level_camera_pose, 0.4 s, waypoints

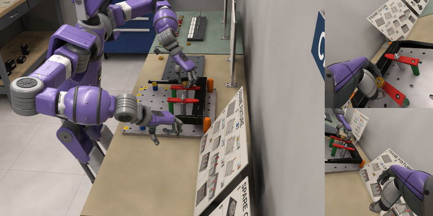R -27 759 969, 16 98 8, 88 -17 45, 62, tips 15 8 124, 23 85 125, 6 85 126, -10 41 66. L 59 818 1436, -1 100 0, -78 -1 62, 35, tips 15 -21 125, 24 -71 125, 6 -71 125, -10 -40 66. Base. Camera 924, -3 55 83, 100 6 0
R493690492516598508588483545062t500500500i500500500m500500500r500500500 L515705609499600500422499562035t500500500i500500500m500500500r500500500 B500500500

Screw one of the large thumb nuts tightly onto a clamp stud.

R493690492515598508588483545062r500500499 L515705609500600500402500483035
